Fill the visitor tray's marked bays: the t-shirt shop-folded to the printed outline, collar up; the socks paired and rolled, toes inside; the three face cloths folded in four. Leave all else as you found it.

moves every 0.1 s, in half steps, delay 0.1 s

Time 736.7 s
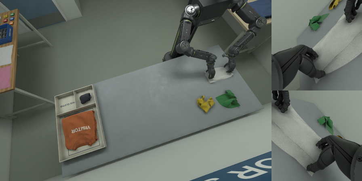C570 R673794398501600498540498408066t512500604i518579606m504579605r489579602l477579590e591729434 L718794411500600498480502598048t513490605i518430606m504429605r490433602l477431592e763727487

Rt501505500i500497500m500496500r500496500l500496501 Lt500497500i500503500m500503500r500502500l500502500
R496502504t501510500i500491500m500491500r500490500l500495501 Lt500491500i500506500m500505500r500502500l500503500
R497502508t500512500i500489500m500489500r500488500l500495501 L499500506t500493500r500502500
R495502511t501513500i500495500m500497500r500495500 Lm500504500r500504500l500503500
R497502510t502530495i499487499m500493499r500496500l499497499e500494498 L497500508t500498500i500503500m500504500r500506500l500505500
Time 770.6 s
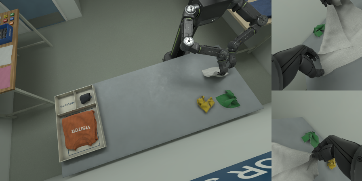C570 R680762381506599488539486409000t512535605i519543606m504544606r490538602l477539592e595714429 L716786416502599487482513597036t513485604i518437605m503436606r489436602l477434592e767726492

R503530453 L509510509510498501500
R502532458498502498500 L509510509510498501500
R503532466 L507508507508498501500
R501528474498502500500 L505508506506498501500
R500516484
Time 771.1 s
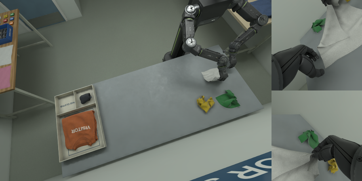C570 R681769371505599487538486408000t512535605i519543606m504544606r490538602l477539592e601717429 L718788418501600495480505598036t513485604i518437605m503436606r489436602l477434592e768726493

R499508494
hold
hold
R498498502
hold
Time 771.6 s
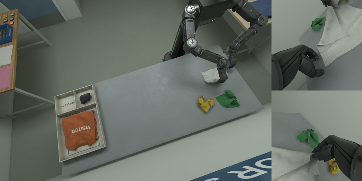C570 R681771369505599487537486408000t512535605i519543606m504544606r490538602l477539592e603718430 L718789418501600497479504598036t513485604i518437605m503436606r489436602l477434592e768726493

hold
R500506498 L496498498500502500500
R501516492 L491498493
R503528486498500498500 L487496487500504500500
R502536480496500498500 L482498484500506500500
R500544476 L480498482500506500500
R500550476496500498500 L478498482500506500500
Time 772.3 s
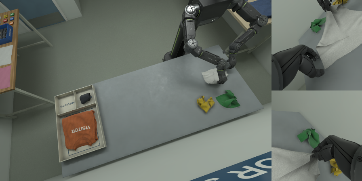C570 R682775367505599487537486408000t512535605i519543606m504544606r490538602l477539592e605721430 L717789417501600497481503598036t513485604i518437605m503436606r489436602l477434592e767726491

R498550476e531522507 L480498484500506500500
R498548480 L481500488e486498481
R496538484498500498500 L485502491500504500500
R497528488 L489504493
R495516494 L492502497
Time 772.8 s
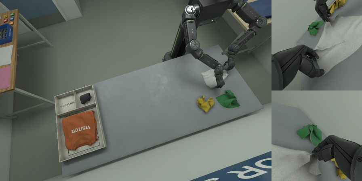C570 R682786361506599485537483409000t512535605i519543606m504544606r490538602l477539592e611726431 L713789413500600497485503599036t513485604i518437605m503436606r489436602l477434592e764726487

hold
hold
hold
Rt508543470i496474485m500486492r500501500l500501500
Rt505531482i497484492m500493496r499507501l499505501
Rt502504496i499504499m499509499r499514501l498515502
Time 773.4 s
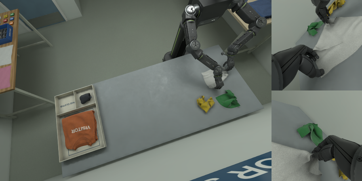C570 R682789360507599484537483409000t512535605i519543606m504543606r490538602l477539592e612727432 L712789412500600497486503599036t513485604i518437605m503436606r489436602l477434592e763726486

Rt501483500i500519500m499519500r499522501l500524500
Rt501478500i499520500m499519500r500521500l501519499
Rt501476500i499520499m500514500r501513499l502510499
Rt500489499i499508499m500505499r501506499l501505499
Rt500498500i500502500m500501500
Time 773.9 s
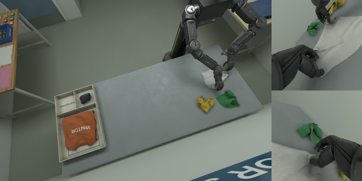C570 R682789359507599484537483409037t513515604i518564605m503564605r489563603l476563592e612727432 L712789412500600497486503599036t513485604i518437605m503436606r489436602l477434592e763726486

hold
hold
Ri500499500
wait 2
R497486506500502500500
R493472511502502502500
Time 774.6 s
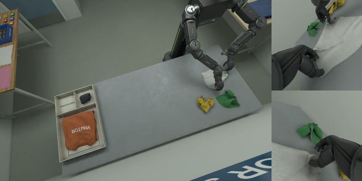C570 R682789360507599484537483409036t513515605i518564605m503564605r490564602l477565592e612727432 L712789412500600497486503599036t513485604i518437605m503436606r489436602l477434592e763726486

R490454519
R484448526504502502500
R481456536504502502500
R478470542506504501500
R473484553506504501500e456486498
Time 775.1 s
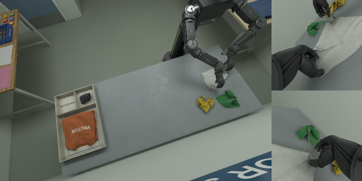C570 R679780364505599486536485408036t513515605i518564605m503564605r490564602l477565592e606723431 L712789412500600497486503599036t513485604i518437605m503436606r489436602l477434592e763726487

R470492559506504501500
R468498567506504503500
R467500572508504503500
R465500576508504503500
R465500576508504501500
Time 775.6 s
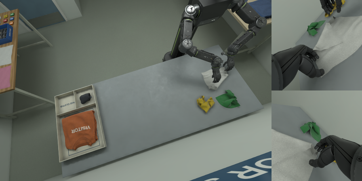C570 R672778378503599490533490406036t513515605i518564605m503564605r490564602l477565592e595721431 L712789412500600497486503599036t513485604i518437605m503436606r489436602l477434592e763726486

R465500576508504501500e457494508
R467502574506502503500e459498510
R469506571506504503500e467500509
R472516567
R474526561504504502500
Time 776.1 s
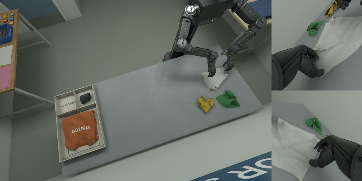C570 R665779394502600494530494405036t513515605i518564605m503564605r490564602l477565592e584721433 L712789412500600497486503599036t513485604i518437605m503436606r489436602l477434592e763726486

R477534552504504502500
R482532542
R487528533502504500500
R492516521
hold
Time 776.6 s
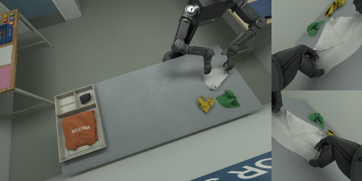C570 R661786403501600496528496404036t513515605i518564605m503564605r490564602l477565592e580725436 L712789412500600497486503599036t513485604i518437605m503436606r489436602l477434592e763726486

hold
hold
R503502494500498502500 L500500500
R506508483502496502500 L502500498500498500500
R510516477 L502504498502494500500
R510522475502496500500 L502508496502492500500
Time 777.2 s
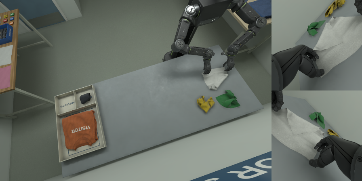C570 R661786403501600497528497404036t513515605i518564605m503564605r490564602l477565592e580726436 L712789412500600497486503599036t513485604i518437605m503436606r489436602l477434592e763726486

R506526483502496500500 L500516498502492500500
R503530492 L500520500
R500530498500498500500e508510501 L500524502
R500526502e510506499 L500522502
R500516502e506504499 L500516502
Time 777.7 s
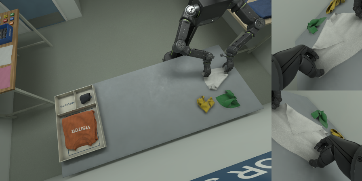C570 R663793399500600499530499405036t513515605i518564605m503564605r490564602l477565592e583728436 L712793411500600498481502598036t513485604i518437605m503436606r489436602l477434592e761729485

hold
hold
Lt500500501
hold
Rt500503500i500497500m500497500r500497500l500497500 Lt500497501i500503500m500503500r500503500l500503500
Rt500505500i500495500m500495500r500495500l500495500 Lt500495500i500505500m500505500r500506500l500505500
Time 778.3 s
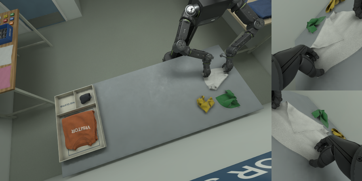C570 R663794399500600498531498405036t513515605i518564605m503563605r490564602l477565592e584728436 L712795411500600498481502598036t513485605i518437605m503436605r489436602l477435592e761729485

Ri500495500m500495500r500495500l500495500 Lt500495500i500505500m500505500l500505500
Rt500506500i500495500m500495500r500495500l500495500 Lt500494500i500505500m500505500r500506500l500505500
Rt500506500i500495500m500495500r500495500l500495500 Li500505500m500505500r500506500l500505500
Ri500495500m500495500r500495500l500495500 Lt500495500i500505500m500505500r500506500l500505500
Rt500507500i500495500m500495500r500495500l501495500 Lt500494500i500505500m500505500r500506500l500505500
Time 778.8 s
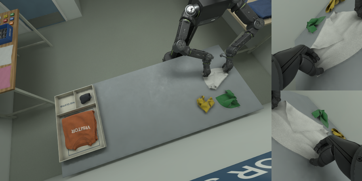C570 R663794399501600498531498405025t512519605i518556605m503556605r490556602l476557592e584728436 L712794411500600499481501598024t512481605i518444605m503444605r489445602l476442592e761729485

Rt500507500i500494500m500495500r500495500l501495500 Lt500494500i500505500m500506500r500506500l501505500
Rt500507500i500494500m500495500r500495500l500495500 Lt500493500i500506500m500506500r500506500l501505500
Rt500508499i500494500m500495500r500495500l500495500 Lt500493500i500506500m500506500r500506500l500505500
Rt500509499i500494500m500495500r500495500l500495500 Lt500493500i500506500m500506500r500506500l500505500
Rt500508499i500494500m500494500r500494500l500495500 Lt501493500i500506500m500506500r500506500l500505500
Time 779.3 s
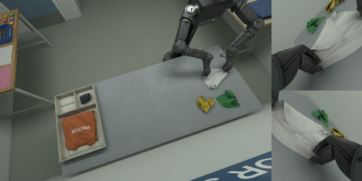C570 R663794399501600498531498405011t512525605i518548606m503549605r490549602l477550592e584728436 L712794411500600499481501598009t512474605i518452606m503452606r489454603l477450592e761729485

Rt500506500i500493500m500494500r500494500l500495500 Lt501492499i500506499m500506499r500506499l500505500
Rt500506500i500493499m500494500r500494500l500495500 Lt501492499i500507498m500506499r500506499l500505500
Rt500507500i500493498m500494500r500494500l500494500 Lt501497499i500506498m500506499l500505500
Rt501505498i499495498m500498499 Lt501488496i499505498m500503498l500505500
Rt502522491i498486494m501493496 Lt504471487i498514494m501507496
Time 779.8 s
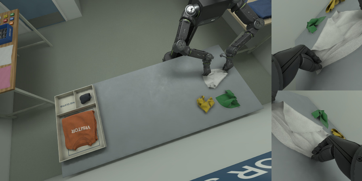C570 R663794399501600498531498405001t512530606i519544606m503543607r490540603l476542592e584728436 L712794411500600498481502598000t512470605i519458605m503458606r489462602l476457592e761729485

Rt505538479i496478488m502488493 Lt507458474i497522488m501511493
Rt508547469i495474484m502485491 Lt508456470i498525486m501512492
Ri494476485
Ri495474484
Rm502484491 Lm500512493
hold
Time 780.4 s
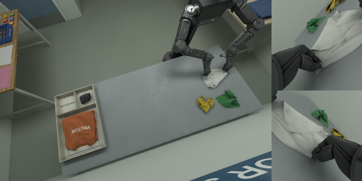C570 R663794399501600498531498405000t512531605i519542605m503543606r490539603l476540592e584728436 L712795411500600498481502598000t512468605i517457606m505458605r489462602l477460592e761729485

hold
hold
hold
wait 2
R498500500 L500498502
R498492500 L500490502498500500500
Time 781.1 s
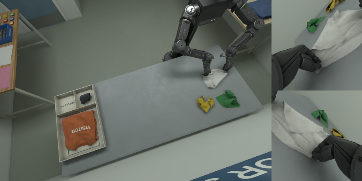C570 R663794399501600498531498405000t512532605i518541605m503544607r490539603l476540592e584728436 L712795411500600498481502598000t512467604i517457606m503458605r489462602l477460592e761729485

R498482500498498498500i496478486 L500480502
R498472502496498498500t507539472 L500470502496500498500
R498464504494498499500 L498462504496500498500
R500460502t508537473 L500460504496500498500
R500460500496500498500 L498462502496500500500e508480499
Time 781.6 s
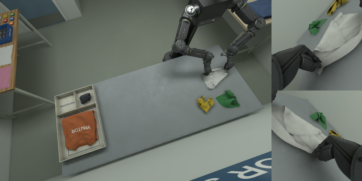C570 R663789399501600496532496405000t511539603i518537604m502546608r490539603l476540592e582727436 L712789411501600496481504598000t512467604i517457606m503458605r489462602l477460592e762728486

R500464500496498498500 L500466502496500498500
R500470502 L500470502496500498500
R500478502 L500476502
R500486502 L498486502498500500500
hold
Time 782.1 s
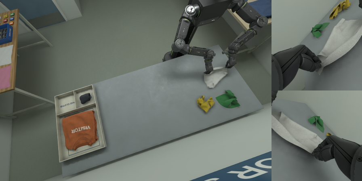C570 R663783399502600494532494406000t511539603i518537604m502547608r490539603l476540592e581724435 L712783411502600493481507598000t512467604i517457606m503458605r489462602l477460592e764724486

hold
L500498502
hold
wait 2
R500488500496500498500 L500490502498500500500
R500478498494498497500 L500478502494500499500
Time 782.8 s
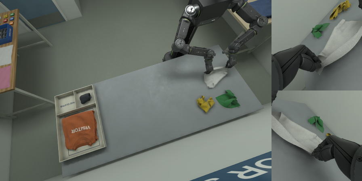C570 R663782399502600494532493406000t511539603i518537604m502547608r490539603l476540592e580724435 L712782411501600493481507598000t512467604i517457606m503458605r489462602l477460592e764724486

R499464494490496497500 L500464500490498497500
R499456492489494495500e490480499 L498456500488498497500
R501448490487494495500e488478499 L500448498486496497500
R501444488485494493500e488476499 L500444498484496498500
R500440484483494494500 L502440496483496496500
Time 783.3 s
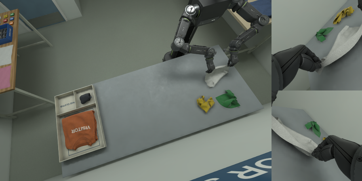C570 R663774396506599486535485408000t511539603i518537604m502547608r490539603l476540592e578721435 L712774410503599485480515597000t512467604i517457606m503458605r489462602l477460592e765722487

R502440482483494494500 L501440494483496496500
R502442480483496494500 L503442492482498496500e504478498
R504444478483498494500 L503444488482500496500
R504444478481498494500 L504444483482500496500
R506444475481500494500 L504444480482500496500
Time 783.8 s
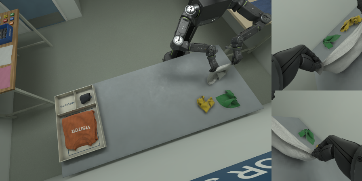C570 R664761391511596474537472411000t511539603i518536603m502547608r490539603l476540592e575716436 L713761408506596472479528593000t512467604i517457606m503458605r489462602l477460592e766718487

R505446473481500492500 L505444473482500496500
R505446469483500492500 L505446469482500496500
R505450469483500494500e504484496 L507452467482500496500
R503454472485500493500 L505456469484500498500
R504464478487500495500 L505464473486500497500
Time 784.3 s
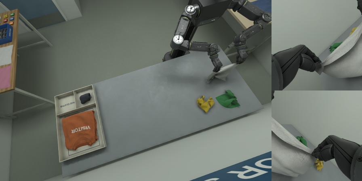C570 R665749384516591462535459416000t511539603i518536603m502547608r490539603l476540592e575714435 L714750401510591460480541589000t512467604i517457606m503458605r489462602l477460592e766715486

R502472484489500495500 L504470480490500497500
R501482490 L503482488
L500492496496500498500
L500498500
hold
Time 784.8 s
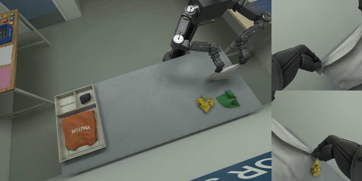C570 R666745381518588457534453418000t511539603i518536603m502547608r490539603l476540592e575712435 L715745397511588454480547586000t512467604i518457606m503458605r489462602l477460592e765714485

hold
hold
hold
hold
R500496502i496480487 L500494504e500488498
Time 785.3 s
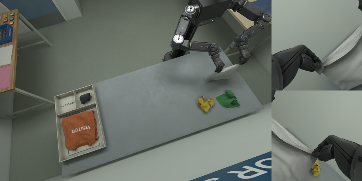C570 R666745381518588457534453419000t511539603i518536603m502547608r490539603l476540592e575712435 L715745397511588454480547586000t512467604i518457606m503458605r489462602l477460592e765715485

R500484502e504484500 L500484504e500478498
R500466502e504466500 L500466502e500464498
R500448504e502452498 L498446502e498452498
R500438504e502446498 L498438502e500446498
R500442504e502450498 L498442502e500450498
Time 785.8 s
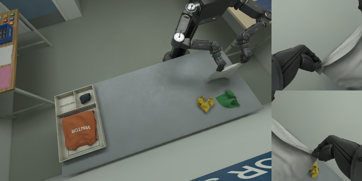C570 R666739381518588457534453419000t511539603i518536603m502547608r490539603l476540592e575708435 L715739397511588454480547586000t512467604i518457606m503458605r489462602l477460592e766709485

R498450502e502456500 L500450502e500458500
R498452502e502456500 L500452502e500456500
R498454502e502454500 L500454502e500454500
R500464502e504458500 L500464502e498458500
Le498476500
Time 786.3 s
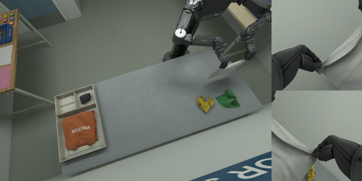C570 R666728381518588457534453419000t511539603i518536603m502547608r490539603l476540592e575697435 L715728397511588454480547586000t512467604i518457606m503458605r489462602l477460592e766698485

hold
hold
hold
hold
L498496504
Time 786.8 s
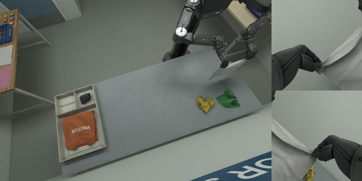C570 R666726381518588457534453418000t511539603i518536603m502547608r490539603l476540592e575694435 L715727397511588454480547586000t512467604i518457606m503458605r489462602l477460592e765695485

hold
hold
hold
hold
hold
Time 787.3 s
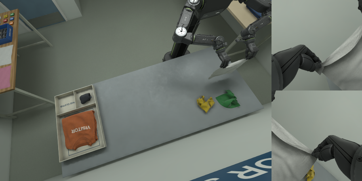C570 R666726381518588457534453418000t511539603i518536603m502547608r490539603l476540592e575693435 L715726397511588454480547586000t512467604i518457606m503458605r489462602l477460592e765695485

hold
hold
hold
hold
hold
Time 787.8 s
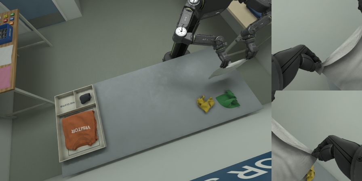C570 R666726381518588457534453419000t511539603i518536603m502547608r490539603l476540592e575693435 L715726397511588454480547586000t512467604i518457606m503458605r489462602l477460592e765695485

hold
hold
hold
hold
hold
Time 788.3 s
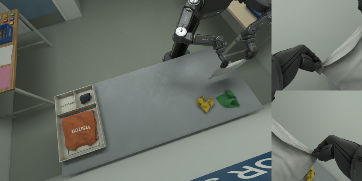C570 R666726381518588457534453419000t511539603i518536603m502547608r490539603l476540592e575693435 L715726397511588454480547586000t512467604i518457606m503458605r489462602l477460592e765695485

hold
L500500502
R498506504 L500506504
R499514506 L499514506502500502500
R497524510502500502500 L497522510
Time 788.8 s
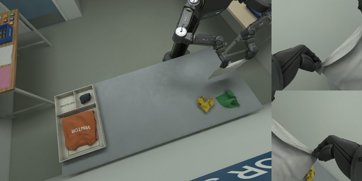C570 R666726381518588457534453419000t511539603i518536603m502547608r490539603l476540592e575694435 L715727397511588454480547586000t512467604i518457606m503458605r489462602l477460592e765695485

R495530513 L497530512502500502500
R494536517504500502500 L496534517504500502500
R494538521504500502500 L494538521504500502500
R492538525506500503500 L492536525506500501500
R491536529506500503500 L491534529506500501500e503512506
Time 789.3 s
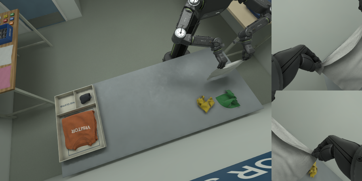C570 R665733383518589459535455418000t511539603i518536603m502547608r490539603l476540592e575697436 L714733399510590457480544587000t512467604i518457606m503458605r489462602l477460592e765699486

R489534531506500503500 L491532533508500501500e502506504
R487532535506500503500 L489532535508500501500
R488530537506500503500e492506505 L488530537506500501500
R490528537506500503500 L488530537506500501500
R490528537506500503500 L488528537506500501500
